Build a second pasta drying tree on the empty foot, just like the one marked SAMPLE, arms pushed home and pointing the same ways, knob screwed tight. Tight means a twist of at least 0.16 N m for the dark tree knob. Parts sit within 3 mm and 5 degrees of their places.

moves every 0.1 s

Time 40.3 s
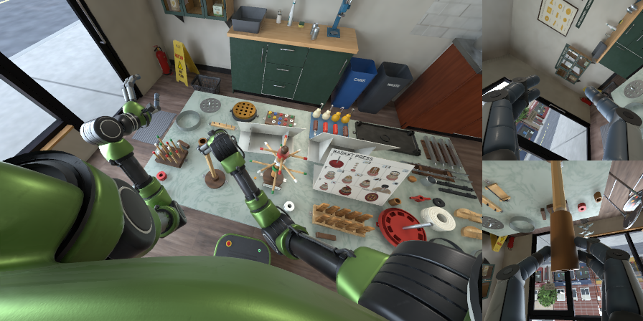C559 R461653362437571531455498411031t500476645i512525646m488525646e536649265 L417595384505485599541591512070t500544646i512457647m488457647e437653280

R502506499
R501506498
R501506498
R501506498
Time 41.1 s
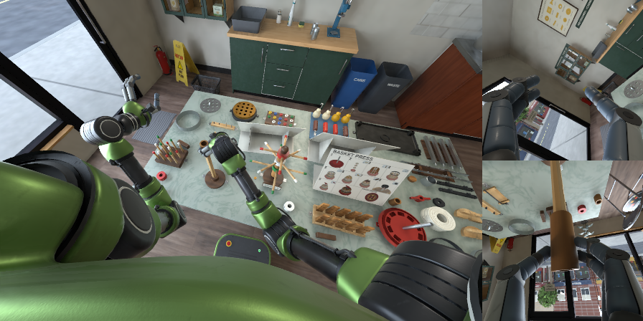C559 R462657362436571530455497411031t500476645i512525646m488525646e537649264 L417595384505485599541591512070t500544646i512457647m488457647e437653280

R501505498
hold
R500502498
hold
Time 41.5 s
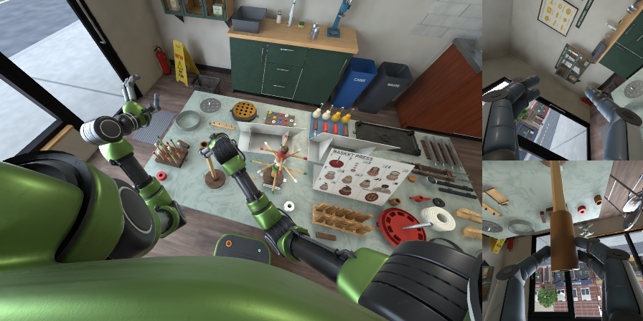C559 R462659362436571530455497411031t500476645i512525646m488525646e537650264 L417595384505485599541591512070t500544646i512457647m488457647e437653280

hold
R501499499
hold
R501501499
R501509499
R501521498
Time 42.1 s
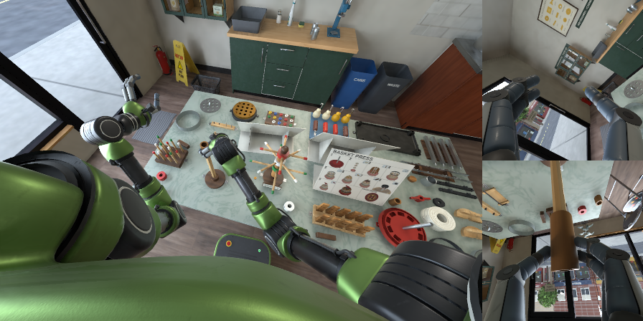C559 R461660362436571530455497411031t500476645i512525646m488525646e537650264 L417595384505485599541591512070t500544646i512457647m488457647e437653280

R501535498
R501546498
R501553498
R501557498
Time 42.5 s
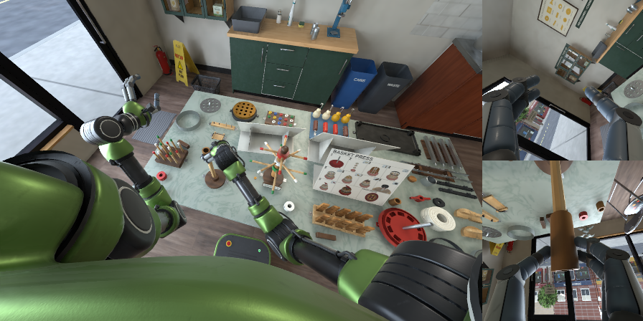C559 R461674362436571530455497411031t500476645i512525646m488525646e539651261 L417595384505485599541591512070t500544646i512457647m488457647e437653280

R502559498
R501559498
R501559499
R501559499
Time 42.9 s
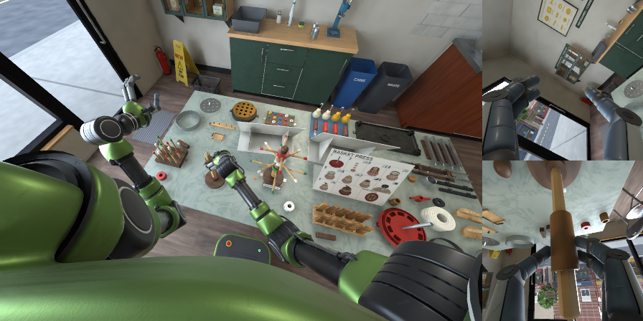C559 R461694362436571530455497411031t500476645i512525646m488525646e540652259 L417595384505485599541591512070t500544646i512457647m488457647e437653280

R501558498
R501557498
R501552498
R501545498
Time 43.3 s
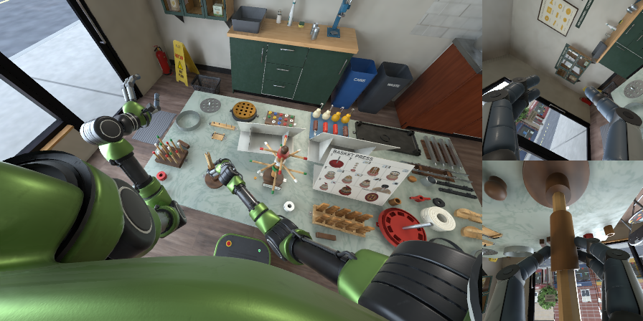C559 R461714362436571530455497411031t500476645i512524646m488525646e538651262 L417595384505485599541591512070t500544646i512457647m488457647e437653280

R501534498
R501524498
R501514498
hold
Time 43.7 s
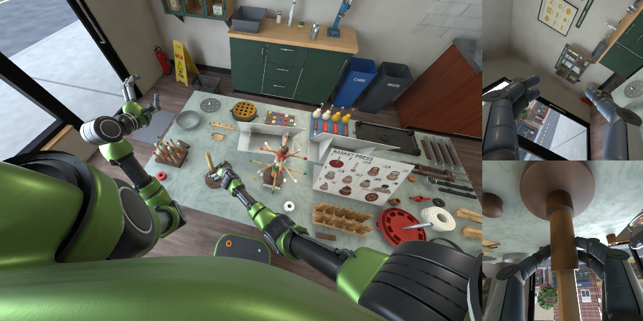C559 R461724362436571530455497411031t500476645i512524646m488525646e536649265 L417595384505485599541591512070t500544646i512457647m488457647e437653279

hold
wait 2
Rt500514495i500488496m500487496
R501500499t500501500i500500501m500499500
Rt500499500i500501500m500501500
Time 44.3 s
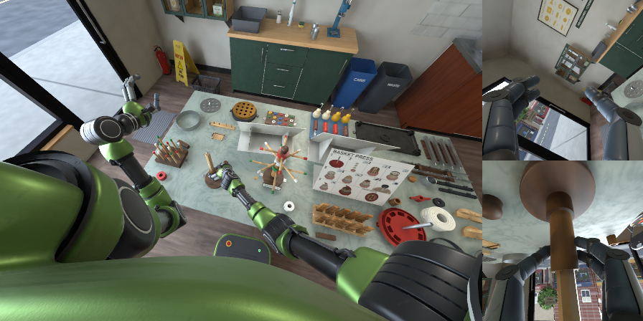C559 R461724362436571530455497411034t500474645i512526647m488526646e536649265 L417595384505485599541591512070t500544646i512457647m488457647e437653279

R502500499t500498500i500503500m500503500
R509497496t500497500i500503500m500503500
R517493492t500492500i500508500m500508500
R529489485500500499500t500484500i500515500m500515500
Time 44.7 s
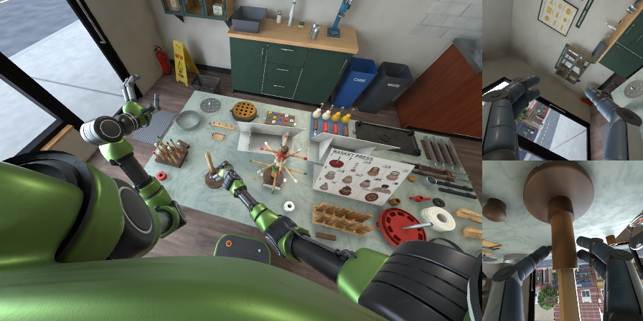C559 R465723360437571530455497411046t500469645i512531647m488532647e538650263 L417596384505485599541591512070t500544646i512457647m488457647e437653279

R538488479499500496500t500479500i500520500m500520500
R549491469495501486500m500515500
R555496460490501474500t500491500m500508500
R559500453485501464500
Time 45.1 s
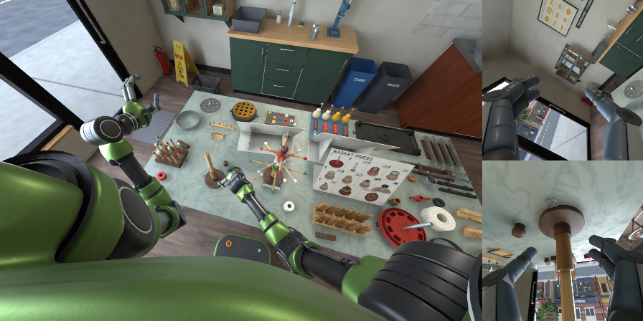C559 R481721350451583525453500412081t500451645i512548647m488548647e546655252 L416595384505485599541591512070t500544646i512457647m488457647e436653280

R559503449481500458500
R560504448479500455500
R559505448477500454500
R560505448477500454500
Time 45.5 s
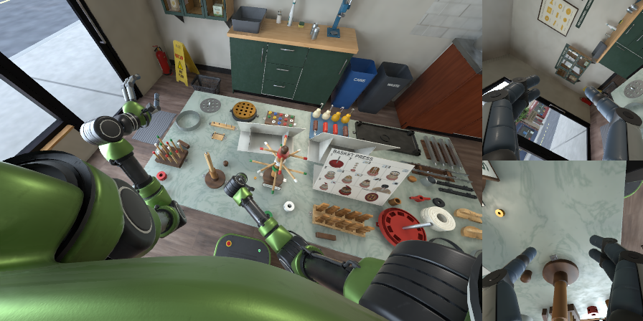C559 R502723332498600503454501411082t500450645i512549647m488549647e548655248 L416596384505485599541591512070t500544646i512457647m488457647e437653280

R559505447477500455500
R560506447477501455500
R560508447477501455500
R558511450478501457500
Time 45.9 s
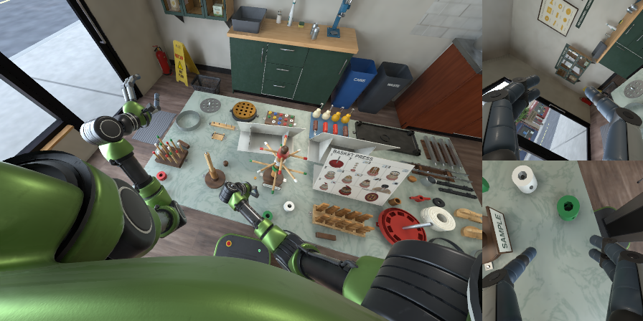C559 R523726313546585477454501411082t500450645i512549647m488549647e545655249 L417595384505485599541591512070t500544646i512457647m488457647e437653280

R552515454480500462500
R541521466485500472500
R528525477491500483500
R515519489
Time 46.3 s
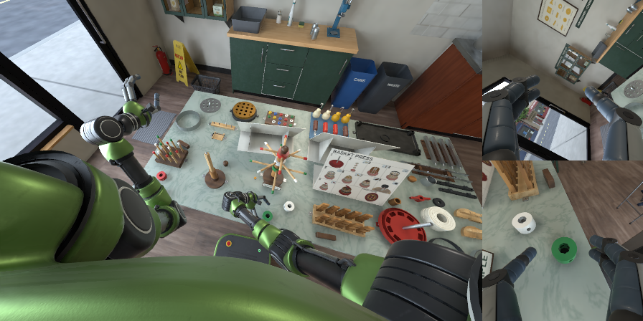C559 R536732302569562464454500411082t500450645i512549647m488549647e541654253 L417595384505485599541591512070t500544646i512457647m488457647e437653280

R507511495
hold
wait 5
R500500499
hold
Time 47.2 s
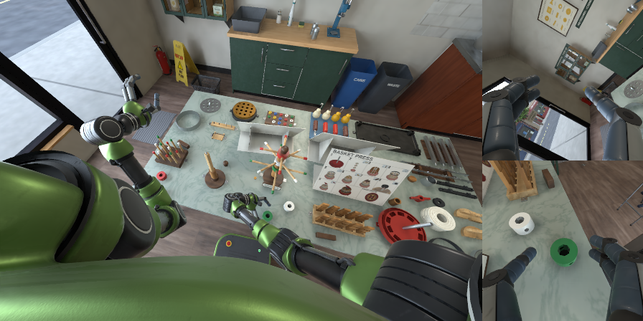C559 R537734302570562463454500411082t500450645i512549647m488549647e540653254 L417595384505485599541591512070t500544646i512457647m488457647e437653280

hold
R501500499
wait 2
R504508498t500503500i500498500m500498500
R507516497t500513500i500490500m500491500
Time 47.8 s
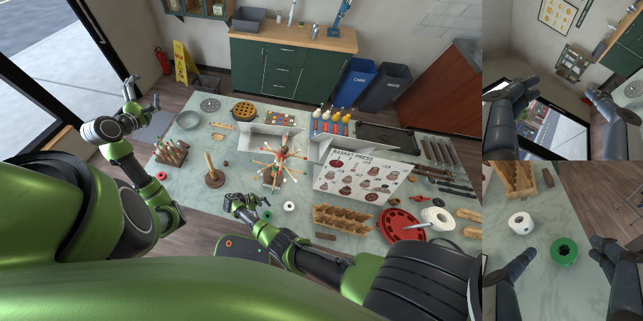C559 R537736302570562463454500411079t500452645i512548647m488548647e540653254 L417595384505485599541591512070t500544646i512457647m488457647e437653280

R509525496500501500500t500504500i500497500m500498500
R510529495t500515498i500488499m500488499
R509527495500501500500t500496500i500502500m500501500
R508521495
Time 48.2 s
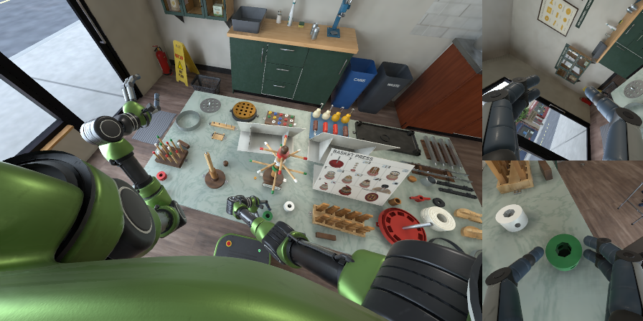C559 R540745300570561462453500412064t500460645i512541647m488541647e536651259 L416595384505485599541591512070t500544646i512457647m488457647e437653280

R505513497
R503506498m500503500
hold
hold
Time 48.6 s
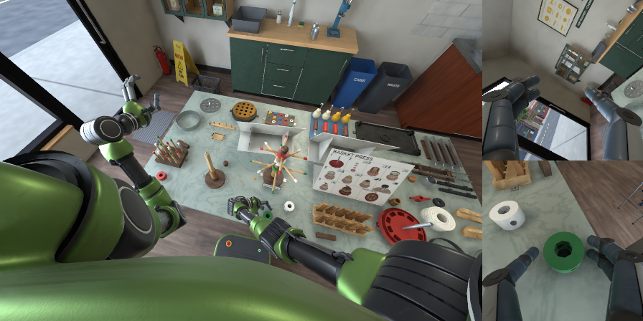C559 R541747300570561462453500412074t500454646i512545647m488545647e533649262 L417595384505485599541591512070t500544646i512457647m488457647e437653280

hold
Rt500505500i500495500m500495500
hold
Rt500505500
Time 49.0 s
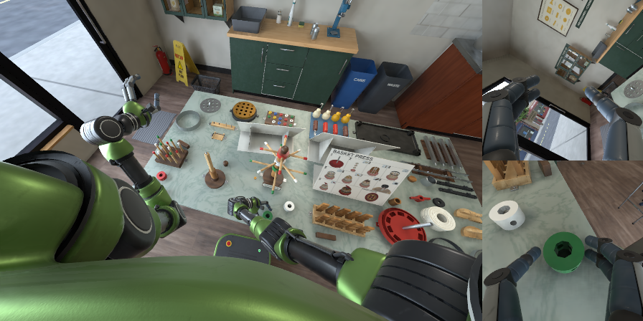C559 R541747300570561463453500412066t500458646i512541647m488541647e533649262 L417595384505485599541591512070t500544646i512457647m488457647e437653280

Rt500505500i500495500m500495500
Rt500505500i500495500m500495500
Rt500505500i500495500m500495500
Rt500505500i500495500m500495500
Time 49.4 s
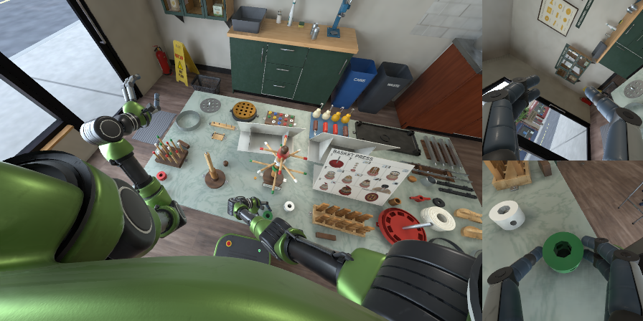C559 R541747300569561463453500412056t500463646i512536647m488537647e533649262 L417595384505485599541591512070t500544646i512457647m488457647e437653280

Rt500505500i500495500m500495500
Rt500500499i500495500m500500499
Rt500506499i500496499m500495499
Rt500518495i500488497m500486497
Rt500529491i500480495m500478495
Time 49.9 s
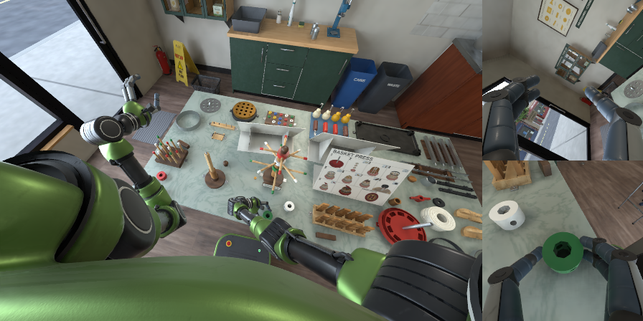C559 R541747300570561463453500412052t500465645i512533647m488535646e533649262 L417595384505485599541591512070t500544646i512457647m488457647e437653280

R501495499t500531490i500477494m500475494
R501487499i500476493
R496474502501504501500m500474494
R489462505502511504500
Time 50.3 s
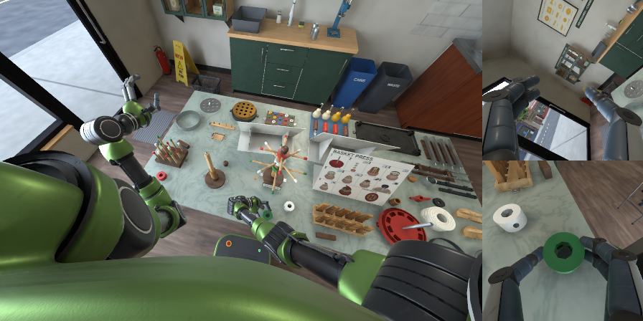C559 R541744300569562462452500412050t500467644i512533646m488535646e537651258 L417595384505485599541591512070t500544646i512457647m488457647e437653280

R475457513504521508500
R462462522506532512500
R450469531508539516500
R445475536509542519500
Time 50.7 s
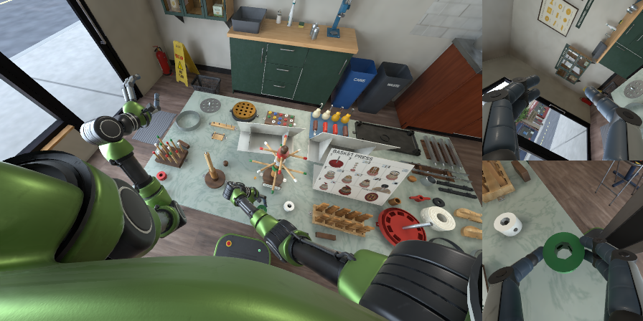C559 R529731307546572448427498431050t500467644i512533646m488535646e537650263 L416595384505485599541591512070t500544646i512457647m488457647e436653280

R444477539510543521500
R444479540511542523500
R444479541512542524500
R443478542512542524500
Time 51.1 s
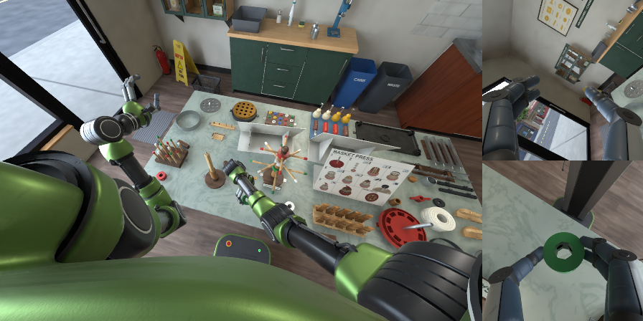C559 R509725320500585447406482472050t500467644i512533646m488535646e535645274 L417596384505485599541591512070t500544646i512457647m488457647e437653279

R443474544511543522500
R445469545509544520500
R450463545506546518500
R459456544503547517500
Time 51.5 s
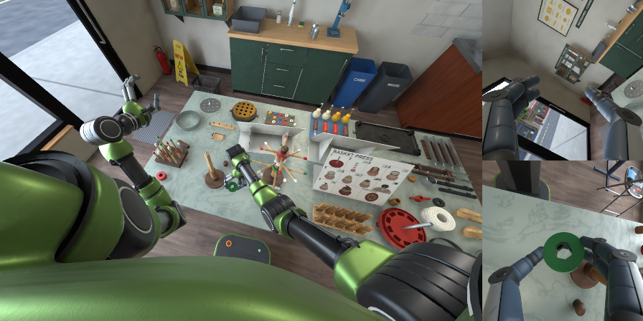C559 R489715336457585469410461517050t500467644i512533646m488535646e535641281 L416595384505485599541591512070t500544646i512457647m488457647e437653279

R469449543500546518500
R480441542497545519500
R489435541494544521500
R495431540492543523500
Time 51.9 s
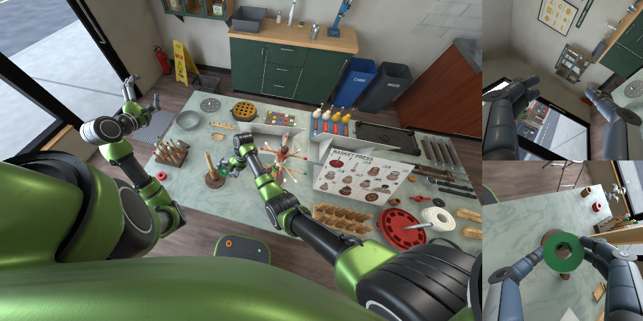C559 R480696352432573498441446559050t500467644i512533646m488535646e540642282 L417595384505485599541591512070t500544646i512457647m488457647e437653279

R499430537490542523500
R500430533488542522500
R497435526486542520500
R491442519483543518500
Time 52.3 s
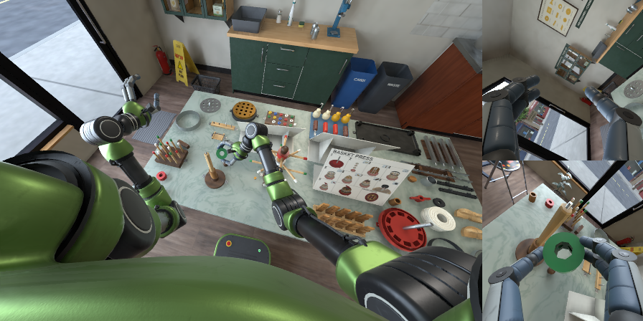C559 R479673364422556528491446584050t500467644i512533646m488535646e545643281 L416595384505485599541591512070t500544646i512457647m488457647e436653279

R483453509480542515500
R475463500477542513500
R469474490474539512500
R465483482473537512500
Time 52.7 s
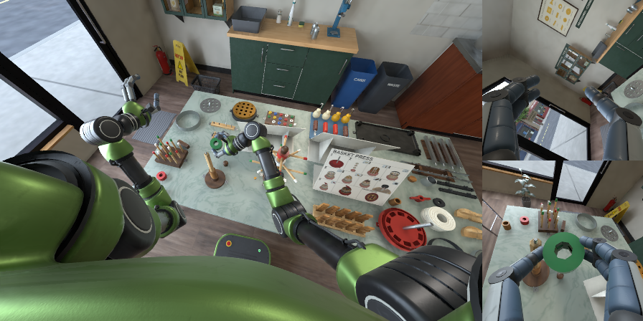C559 R472659367433555550541470586050t500467644i512533646m488535646e544646275 L416595384505485599541591512070t500544646i512457647m488457647e436653279

R466493478475531512500
R472503479479524510500
R482510484486515507500
R492515491
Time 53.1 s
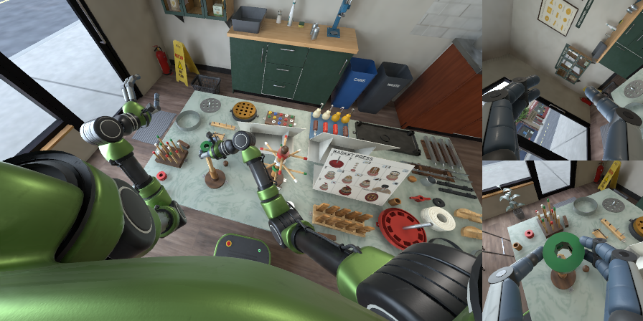C559 R462659362443561555568497573050t500467644i512533646m488535646e542649269 L417595384505485599541591512070t500544646i512457647m488457647e437653280

R498514495
hold
hold
R501499499500500500500
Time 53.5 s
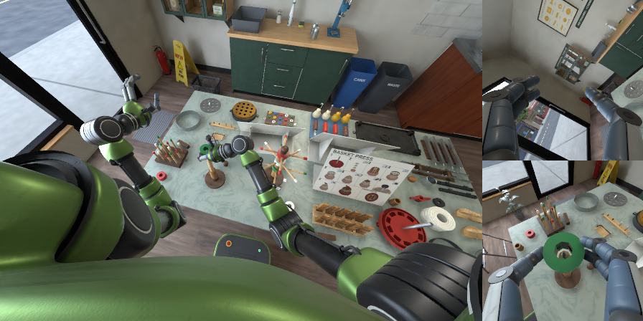C559 R461663361443562555569500572050t500467644i512533646m488535646e542649267 L416595384505485599541591512070t500544646i512457647m488457647e437653279

hold
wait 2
R500501499500501499500
R498503500499501498500
R497504501498502497500
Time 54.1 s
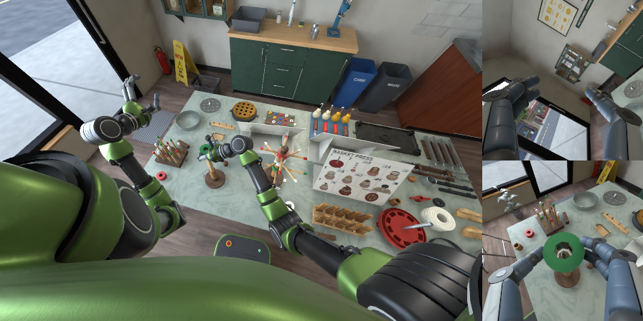C559 R460663361445563555570499571050t500467644i512533646m488535646e542649268 L417595384505485599541591512070t500544646i512457647m488457647e437653279

R497505500
R498506500499501498500
R500506499
R501505499
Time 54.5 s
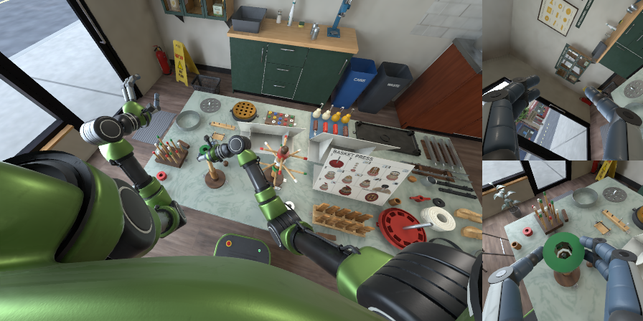C559 R460665361447565555571499571050t500467644i512533646m488535646e541649268 L417595384505485599541591512070t500544646i512457647m488457647e437653279

R501505498
R501505498
R501505499
R501505499
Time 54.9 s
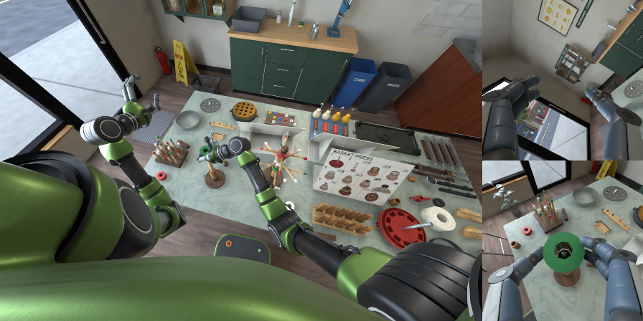C559 R460667362447565555571499571050t500467644i512533646m488535646e541649268 L417595384505485599541591512070t500544646i512457647m488457647e437653279

R501505499
R501505498
R501505498
hold
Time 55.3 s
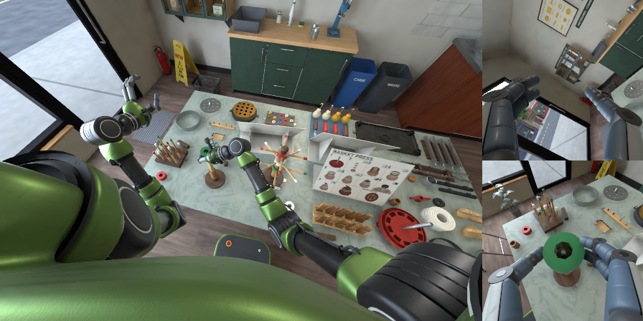C559 R460669361447565555571499571050t500467644i512533646m488535646e541649268 L417595384505485599541591512070t500544646i512457647m488457647e437653279

hold
R501500499
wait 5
R501498498
hold
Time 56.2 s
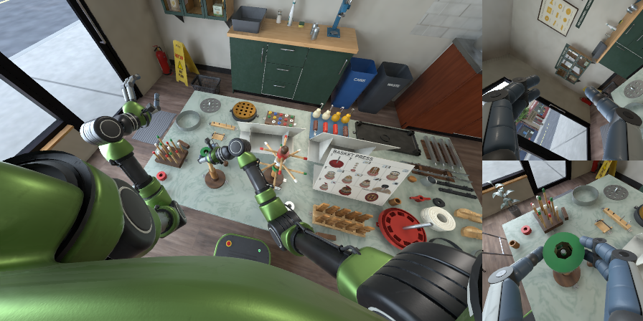C559 R460670362447565555571499571050t500467644i512533646m488535646e541649268 L417595384505485599541591512070t500544646i512457647m488457647e437653279

hold
hold
R501509498
R501520499
R501535499
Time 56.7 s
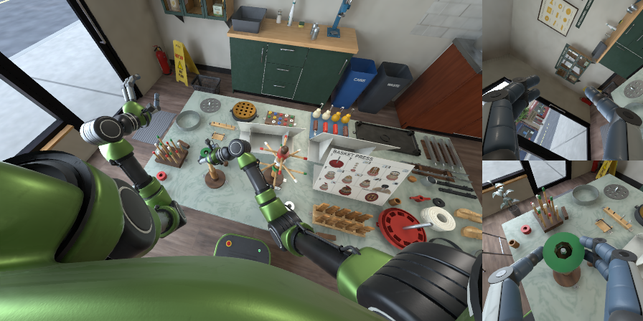C559 R460672361447565554571499571050t500467644i512533646m488535646e541649267 L417595384505485599541591512070t500544646i512457647m488457647e437653279

R501543499
R502551498t500528492i500475493m500474493
R502554498
R502556498
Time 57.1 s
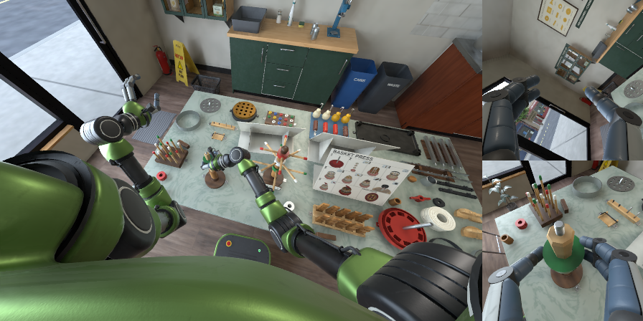C559 R460689362447565554571499571050t500467644i512533646m488535646e542650266 L417595384505485599541591512070t500544646i512457647m488457647e437653280

R501554499
R501549499
R501542499
R501532498
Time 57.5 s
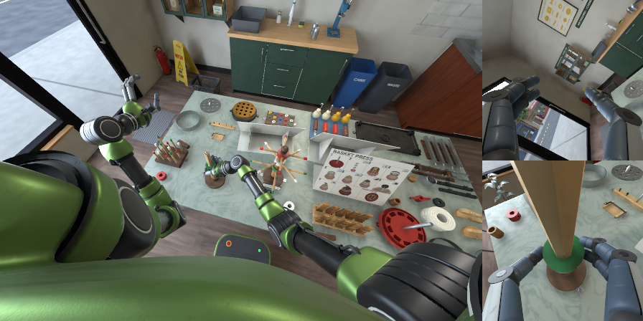C559 R460706362447565554571499571050t500467644i512533646m488535646e541649269 L417595384505485599541591512070t500544646i512457647m488457647e437653279

R501523498
R501512498
hold
hold
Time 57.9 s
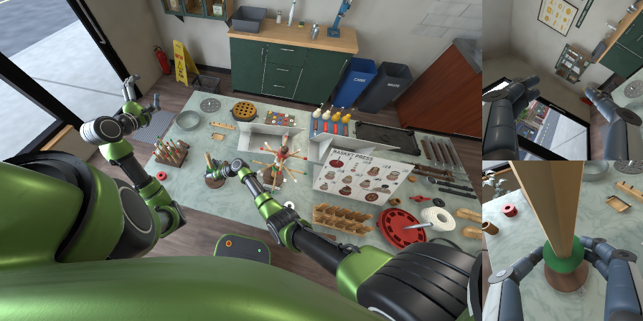C559 R460712361447565555571499571050t500467644i512533646m488535646e540648270 L417595384505485599541591512070t500544646i512457647m488457647e437653279

hold
R501500499t500522494i500481495m500480495 L498511493499498496500t500497500i500503500m500503500
Rt500508499i500494499m500493499 L494525488498497492500t500493499i500505499m500505499
Rt500499500i500501500m500501500 L490543480496495487500t500498500i500502500m500502500
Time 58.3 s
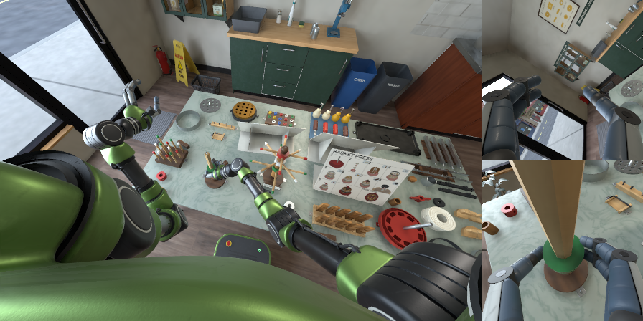C559 R460712361447565555571499571052t500466645i512534646m488535646e540648270 L415600382503486599545588511062t500540645i512460646m488460646e438654276

R502500497t500498500i500502500m500502500 L486554475495493484500
R507498492t500497500i500503500m500503500 L484564471494491481500
R513494486t500497500i500504500m500504500 L482570469494490479500
R522490478t500492500i500508500m500507500 L483573468494489478500
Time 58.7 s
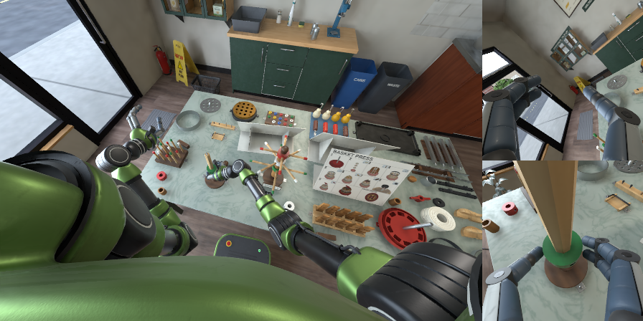C559 R462711359447565554571499571059t500462645i512538646m488539646e541649268 L409622373491494599563577511065t500541646i512460647m488460647e448657261

R530486470501500501500m500505500 L483573467494488478500
R540480461503498506500t500495501 L483573467494488478500
R548474454506497512500 L483573467494488478500
R552469449508496518500 L483574467494487478500
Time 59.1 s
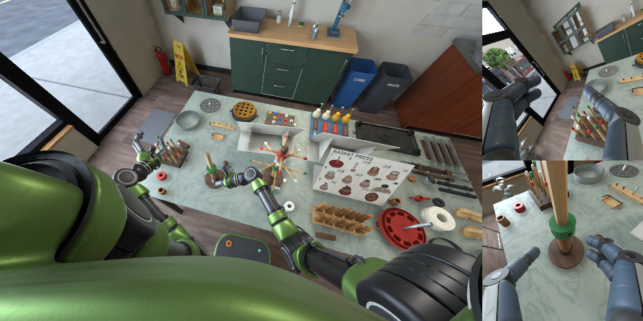C559 R475705346441559556569501572070t500456646i512543646m488543646e551655252 L402648363477505597579560515065t500541646i512460647m488460647e460656249

R554465447510496522500 L483574468494487479500
R554463446511496524500 L483574468495486479500
R553462447512496524500 L482574468495486479500
R549464449512497523500 L482574468495486478500
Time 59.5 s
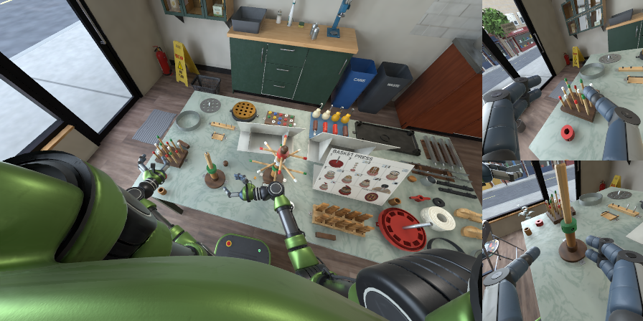C559 R492692329426534558564510576070t500456646i512543646m488543646e559657229 L395673353465519592588540525065t500541646i512460647m488460647e467654245

R545466453512498521500 L483574468495486478500
R537472460510499518500 L483574469495486478500
R528478469508500515500 L483574469494485479500
R517486481 L483574470494485479500
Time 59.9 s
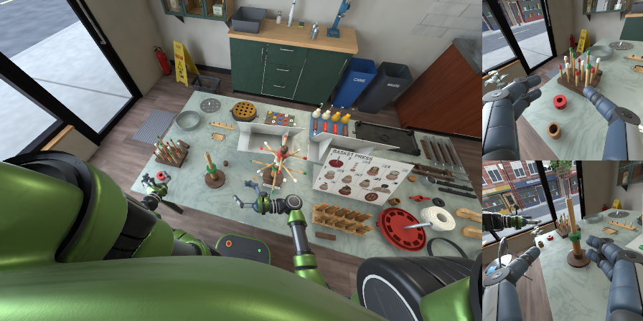C559 R504683316421513560561514578070t500456646i512543646m488543646e558654214 L389699343457534584590519538065t500541646i512460647m488460647e469654248

R508493491503500505500 L483574472495485480500
L484572475496486482500
L485567480496487484500
L488557489497491489500
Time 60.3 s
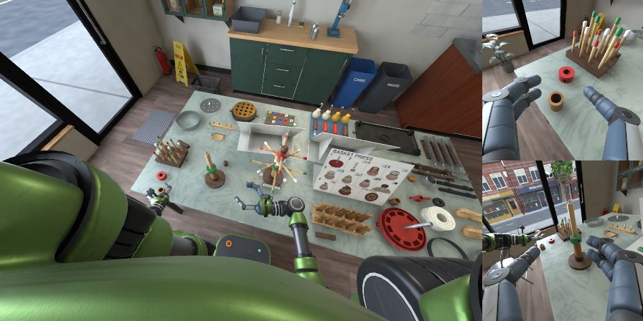C559 R505682314420510560561514578070t500456646i512543646m488543646e557654212 L384723334453547575586503552065t500541646i512460647m488460647e465655252

L490544497498495493500
L494526501
L497512501499499499500
hold
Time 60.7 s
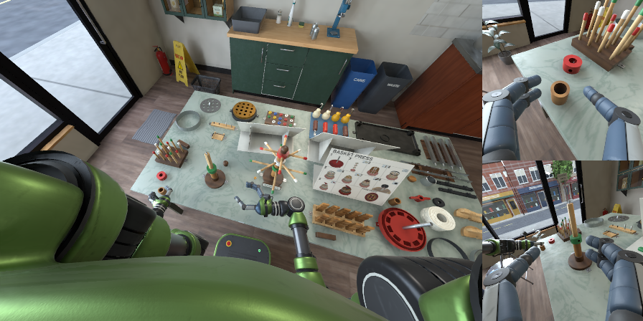C559 R505682314420510560561514578070t500456646i512543646m488543646e557654212 L382732334453549573584500554065t500541646i512460647m488460647e458656255

hold
L501499499
hold
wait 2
R500500500
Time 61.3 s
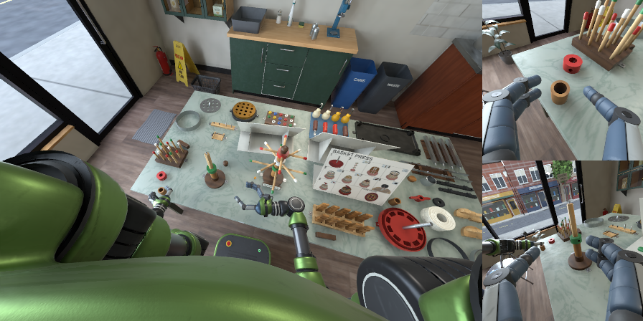C559 R505682314420510560561514578070t500456646i512543646m488543646e557654212 L382732334453550573584500554065t500541646i512460647m488460647e458656255

hold
R500500500
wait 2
L498508502t500499500i500501500m500501500
L495516505t500491499i500507499m500507499
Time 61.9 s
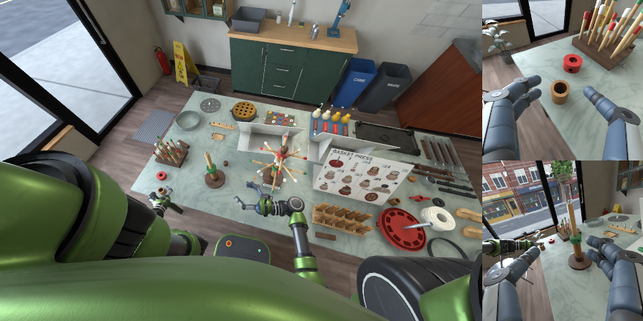C559 R505682315420510560561514578070t500456646i512543646m488543646e557654212 L381734335453550573584500554064t500541646i512460647m488460647e458657255

L492525509t500497500i500503500m500503500
L491529510500500499500t500492499i500507499m500507499
L492528509t500501500i500501500m500501500
L493522507
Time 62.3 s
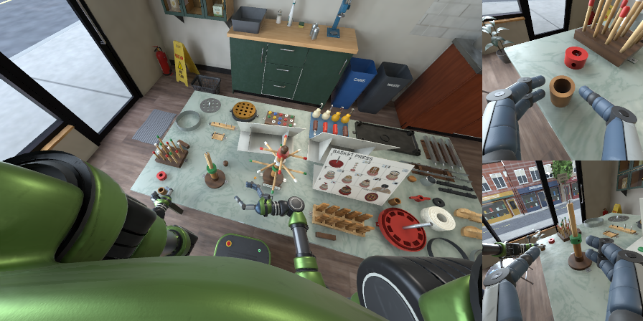C559 R505682314420510560561514578070t500456646i512543646m488543646e557654212 L379743338453550573584500554053t500535645i512466646m488466646e448657260

L496513504
hold
Li500499500m500499500
hold
